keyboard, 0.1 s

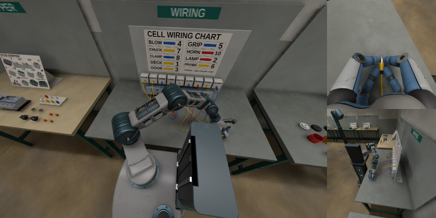R 417 710 335, 53 80 -28, -83 42 -37, 21, tips 0 -20 158, 20 0 158, 0 20 157, -20 0 157. Base. Head -83 52. Camera 736, 0 78 62, 100 0 0

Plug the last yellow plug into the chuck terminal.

> x1
